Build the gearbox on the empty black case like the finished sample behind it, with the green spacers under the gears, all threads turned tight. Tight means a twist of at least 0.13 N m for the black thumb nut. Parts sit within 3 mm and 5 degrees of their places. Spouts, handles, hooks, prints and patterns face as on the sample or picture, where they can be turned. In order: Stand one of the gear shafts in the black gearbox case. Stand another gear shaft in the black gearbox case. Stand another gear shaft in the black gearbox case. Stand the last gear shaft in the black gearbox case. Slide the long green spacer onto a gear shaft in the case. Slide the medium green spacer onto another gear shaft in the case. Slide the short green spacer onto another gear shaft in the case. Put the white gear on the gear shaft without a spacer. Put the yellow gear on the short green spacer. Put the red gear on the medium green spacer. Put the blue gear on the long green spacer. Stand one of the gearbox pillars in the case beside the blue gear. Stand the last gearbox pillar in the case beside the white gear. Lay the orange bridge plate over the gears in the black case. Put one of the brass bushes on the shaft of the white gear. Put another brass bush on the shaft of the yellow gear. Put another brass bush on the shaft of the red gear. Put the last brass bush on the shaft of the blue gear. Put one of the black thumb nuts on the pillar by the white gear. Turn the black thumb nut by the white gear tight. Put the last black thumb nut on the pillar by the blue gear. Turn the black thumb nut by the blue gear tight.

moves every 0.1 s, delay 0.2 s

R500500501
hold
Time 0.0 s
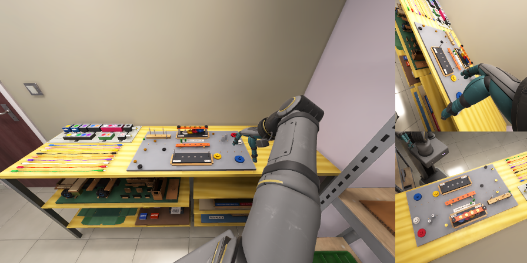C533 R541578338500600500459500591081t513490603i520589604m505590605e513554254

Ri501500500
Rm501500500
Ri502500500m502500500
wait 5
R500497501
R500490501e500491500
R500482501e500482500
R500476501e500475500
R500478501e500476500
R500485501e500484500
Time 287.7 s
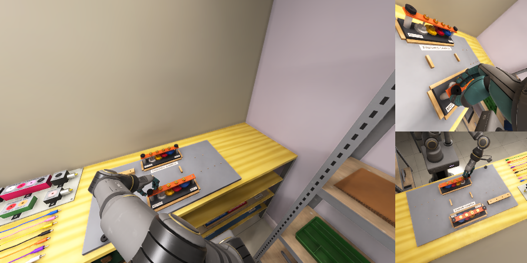C533 R448630334502600504542495591030t513518604i519560605m505560606e496557265

R500503499499428500500e593493567
R500501500500428501500
R501499501500429501500e580523560
R501498501500429501500
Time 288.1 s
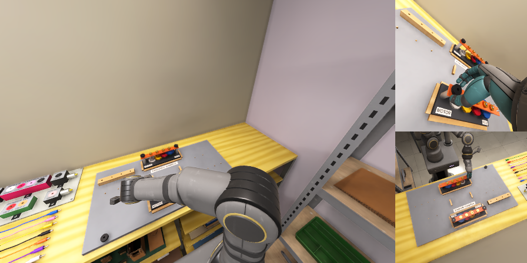C533 R448631333500600503468497595030t513518604i519560605m505560606e526552284

R501498502500429501500
R501499502500429501500
R501501503500428501500
R500502502500428501500
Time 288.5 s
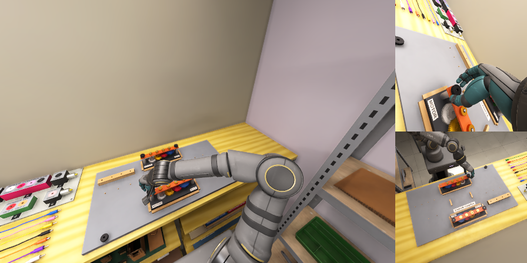C533 R448630333497600501408496539030t513518604i519560605m505560606e550570309

R500502501500427501500
R500502501500427500500e456560543
R500501501500427500500
R500500501500428500500
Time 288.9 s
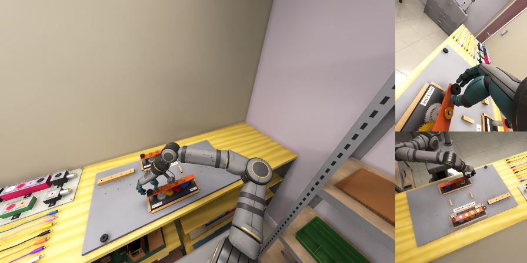C533 R448630333496600498410496456030t513518604i519560605m505560606e546598329

R499499500500428500500e427515514
R500499500500429500500e428497504
R499499500500435500500e437481494
R500498501500442500500e448467486
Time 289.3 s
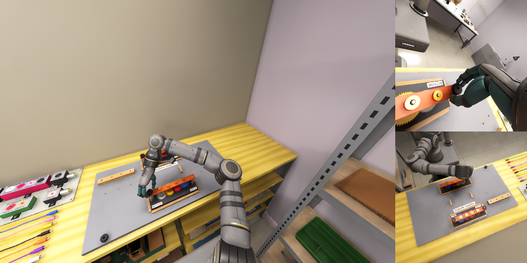C533 R448631333499600495474495403030t513518604i519560605m505560606e523605336

R500498500501448500500e455453477
R500499500501453500500e457441466
R500499500501456500500e457437453
R500498501500461501500e458445448
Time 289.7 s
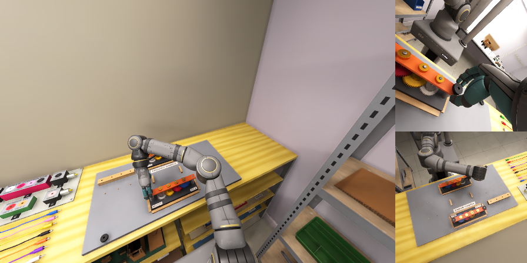C533 R448632333502600495539495408030t513518604i519560605m505560606e506591330

R501497502500467501500e466461453
R502497503500476501500e477477467
R502499503501486501500
hold
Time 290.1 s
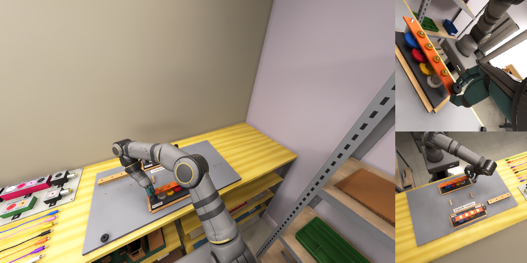C533 R447631333503600496574495433030t513518604i519560605m505560606e493576314

hold
hold
hold
Rt500504500i501495500m500494499
hold
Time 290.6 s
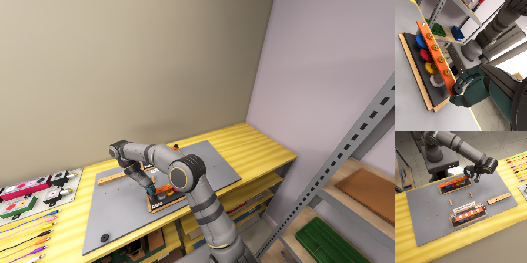C533 R447631334503600497576496436030t513518604i519560605m505560606e492575313

Ri500495500m500494500
Rt500503500i500495500m500501500
Rt500503501i499500500m500501500
hold
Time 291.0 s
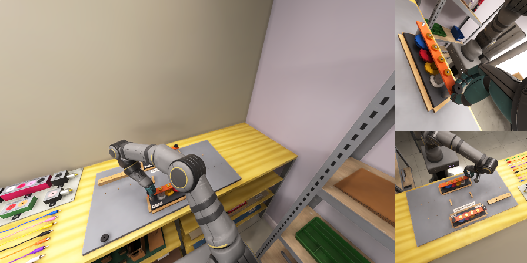C533 R448631334503600497576496436022t513522604i520556606m505556606e492575313

Rt500504500
Rt500506500
Rt500503500i500499500m500499500
Rt500505499i500496499m500497499
Rt501508497i500494498m500495498
Rt501511496i499493498m500494498
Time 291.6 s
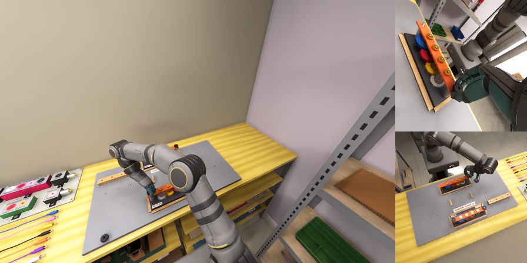C533 R448631334503600497576496436018t513526605i520556605m505556605e492575313

hold
Rt501511497e496498493
Re493496489
Re491494486
R501499500500501500500
R501499500500508500500
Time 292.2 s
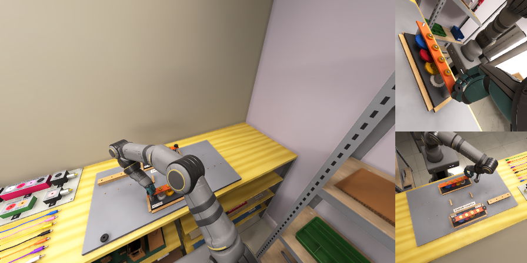C533 R448631334503600497576496435018t513526604i520556605m505556605e490574310

R501499500500518500500
R502499500500532500500
R502499500500545500500
R502500500499556500500
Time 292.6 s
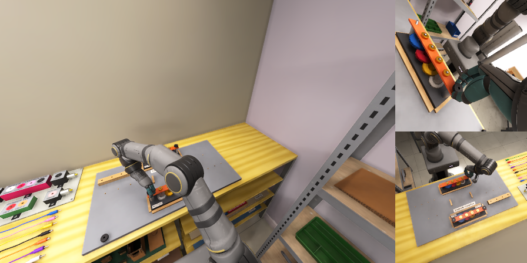C533 R448631333503600497564496423018t513526604i520556605m505556605e491573310

R502499500499563500500e527480494
R502499500499567500500
R502499500500569500500
R502499500500569500500
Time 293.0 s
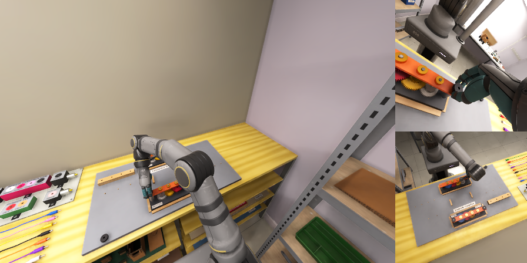C533 R448631333500600496498496400018t513526605i520555605m505556605e499567308

R501499499500569500500
R501499500500569500500
R500500500500569501500
R500500500500569501500
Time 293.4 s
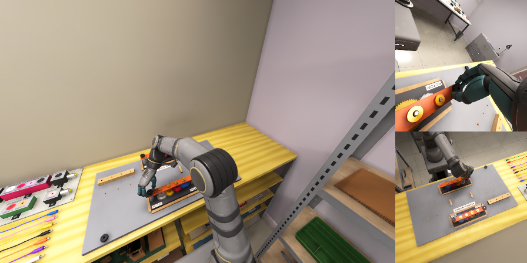C533 R448631333497600497419496442018t513525605i520555605m505556605e510557296

R500500500500568500500
R500500500500565500500
R500500500500561500500
R500500500500555500500
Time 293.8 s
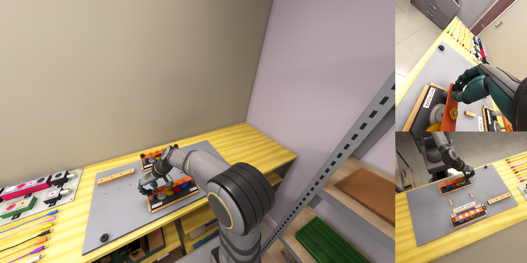C533 R448631333496600500402496518018t513525605i520555605m505555605e517551277

R500499501500549500500
R499499501500545501500
R499498501501544501500
R499498501501546501500
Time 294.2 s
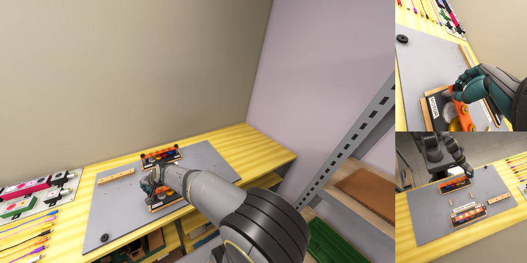C533 R448631333498600502424497565018t513526605i520555605m505556605e519551266

R499499501500549500500
R499500502500552500500e453519465
R499502502500540500500
R500501502500523500500
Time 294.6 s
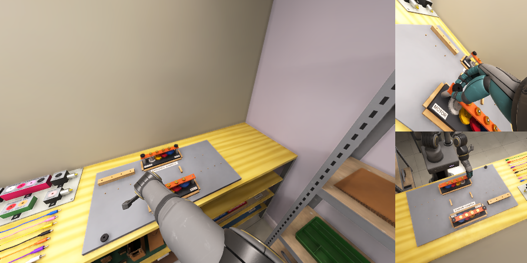C533 R448631333499600504477496597018t513526605i520555605m505556605e507555253

hold
R501500501500502501500
hold
hold
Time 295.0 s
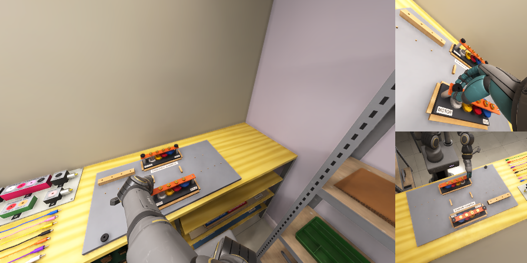C533 R448631333500600504490496599018t513525605i520555605m505556605e502558250

hold
Re507494509
Re514489519
Re519486527
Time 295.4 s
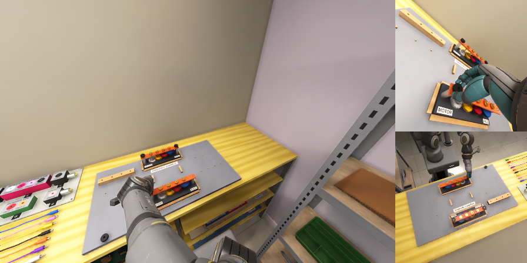C533 R448631333500600505490495599018t513525605i520555605m505556605e502558250

Re521487531
Re521489533
Re520491533
Re517493530
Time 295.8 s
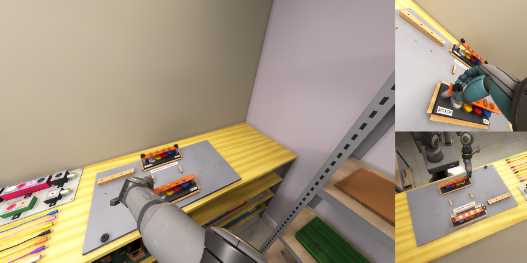C533 R448631333500600504490496599018t513525605i520555605m505556605e509553260

Re514495525
hold
hold
hold
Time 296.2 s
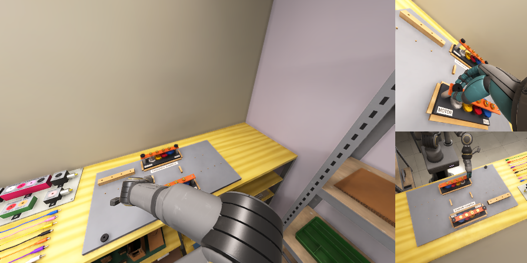C533 R448631333499600504490496599018t513525605i520555605m505556605e514551269

hold
R500500502500508500500
R500500502500519500500
R500499502499533500500e495506559
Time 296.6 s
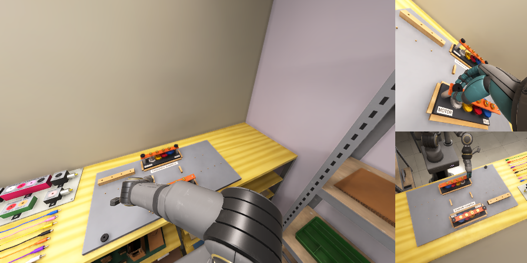C533 R448632333500600504492496600018t513525605i520555605m505556605e514551270

R500499503500545500500
R500500503500553500500
R500500503500558499500t502512496
R500500502500560499500
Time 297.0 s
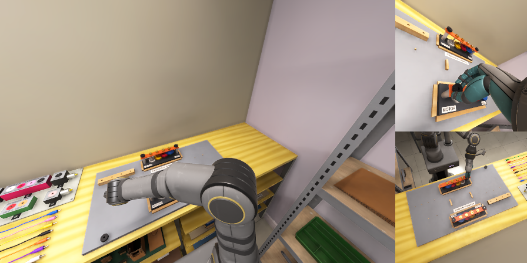C533 R448631333501600503537497593018t513525605i520555605m505555605e511555291

R501501501500561499500
R501501501500561499500e463526518
R501501502500561499500e464521505
R501500502500561500500e466517497
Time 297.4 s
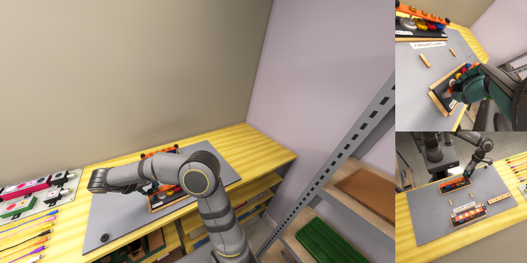C533 R448632333504600502589496545018t513525604i520555605m505555605e498565304

R501499502500559500500e471515494
R501499502500552501500e478513495
R501500501499544501500e481510492
R501500501499538501500e479508484
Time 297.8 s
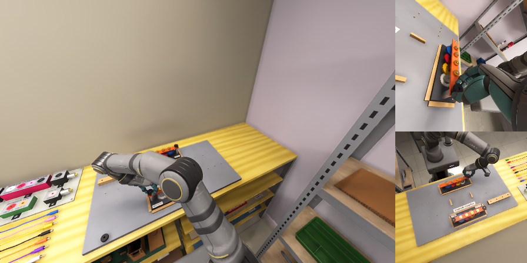C533 R448632334505600499597495478018t512525604i520555605m505555605e488570302

R501500501499533501500e476508479
R500499501500529501500e476509478
R500499501501519501500
R500499501501510502500e491503491
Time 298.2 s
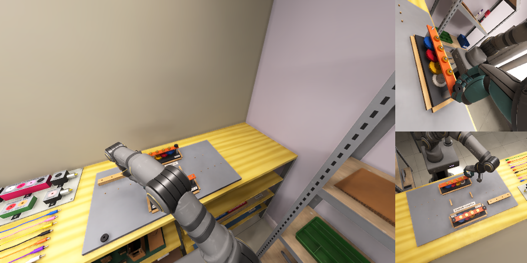C533 R448632334505600497580494440018t512525604i520555605m505555605e480573297

hold
hold
hold
Rt502510498i500496499m500496499
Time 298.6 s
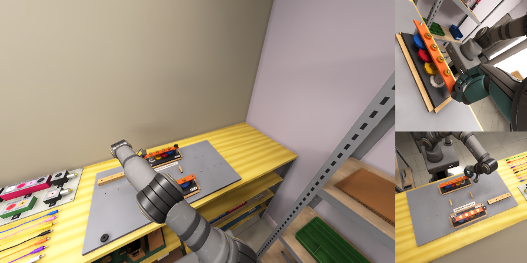C533 R448632334503600497575496433018t513526604i520555605m505556605e478574294

R500499501t501504500i500498500m500499500
Rt500499500i500501500m500501500
Rt500498500
Ri499502500m500502500
Rt500498500i500502500m500502500
Rt500496500i500504500m500504500
hold
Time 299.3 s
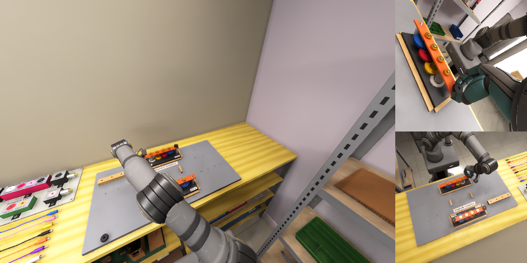C533 R448632334503600497575496433022t513524605i520558605m505559605e478574294

Rt500496500i500501500m500501500
hold
R501499500499499500500t500498500
R501499500499492500500
R501499500500483500500
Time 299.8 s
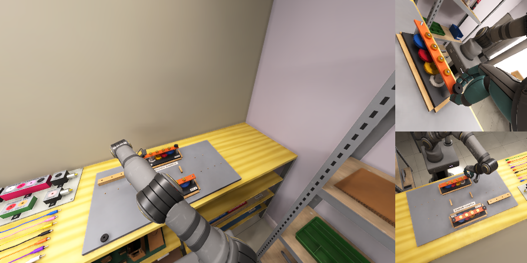C533 R448632334503600497575496434029t513519605i520560605m505561605e478574294

R501499500500469500500
R501498500500456500500
R500498500500443500500
R500498500501434500500
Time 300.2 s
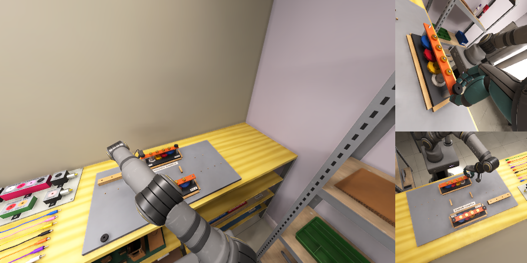C533 R448631334504600498591496459030t513518605i520560605m505561605e478572291

R500499500501429500500
R501499500500427500500
R501499500500426500500
R501499500500426500500
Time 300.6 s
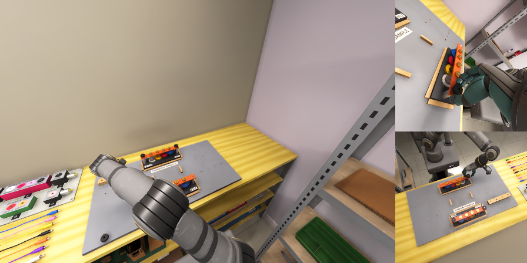C533 R448631334504600501592496538030t513518605i520560605m505561605e486562281

R501500499500426500500
R501500500500427500500
R501500500500427501500
R501500500500428501500
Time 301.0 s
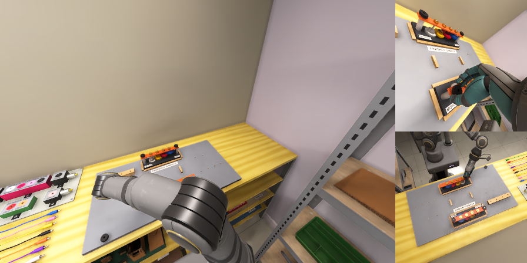C533 R448631334502600503539496592030t513518605i520560605m505561605e507553276

R501500499500432501500
R502501500500439501500e539500504
R501500502501451501500
R500501502501464501500
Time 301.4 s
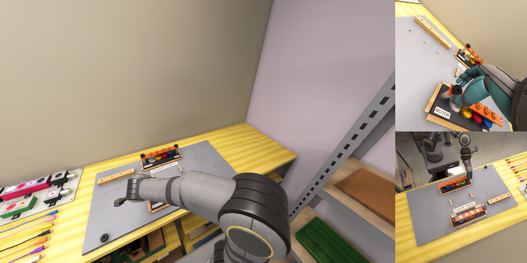C533 R448631333499600503450497587030t513518605i520560605m505561605e525551275

R500500502501478501500
hold
hold
hold
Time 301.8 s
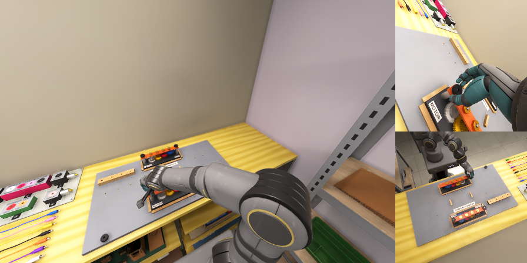C533 R448632333496600503424495565030t513518605i520560605m505561605e530552278

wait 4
R500500501500499500500
R501499501500491500500
R501498501500481500500
R501497502500467500500e530515543
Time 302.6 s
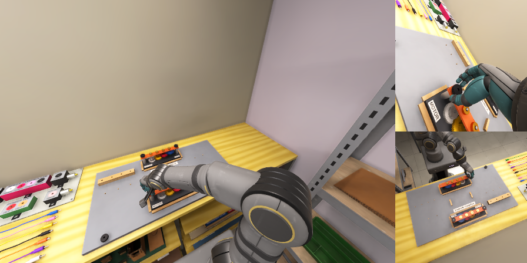C533 R448632333496600503424495564030t513518605i520560605m505561605e530552279

R501498502500455500500
R501500501499447499500
R501503501499443499500
R501504501500442499500
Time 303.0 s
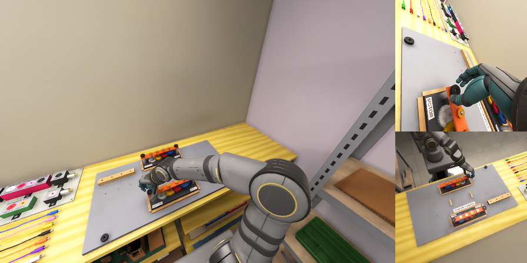C533 R448630334495600502405495529030t513518605i520560605m505561605e542560297

R500503501500441500500
R500502501500441500500
R500501501500442500500
R500500501500442500500
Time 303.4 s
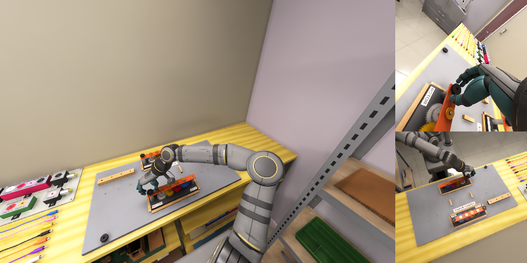C533 R448631333496600498411496454030t513518605i520560605m505561605e543579320

R501500500500442500500
R500500500500442500500
R500501500500445500500
R500501500500454500500e453506502
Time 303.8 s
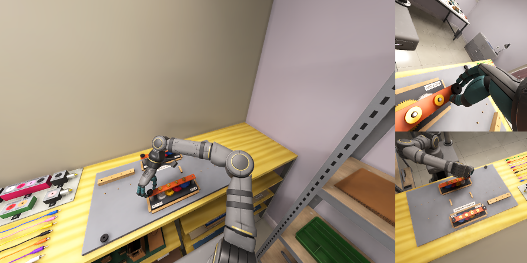C533 R448631334498600496454495411030t513518605i520560605m505561605e528590331

R500500500500465500500
R501499500500480499500
hold
R501499500500497500500
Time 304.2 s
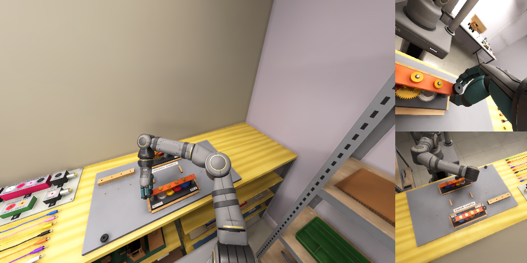C533 R448631334500600495507495400030t513518605i520560605m505561605e515592332

hold
hold
Rt500503500i500497500m500497500
Rt500505500i500495500m500495500
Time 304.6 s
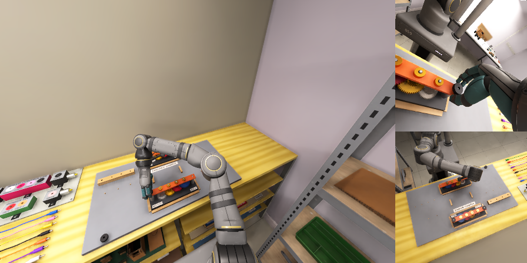C533 R448631333500600495510495401030t513518605i520560605m505561605e514592332

Rt500505500i500495500m500495500
Rt500505500i500495500m500495500
Rt500504500i500499500m500495500
Rt500501499i500498499m500499499
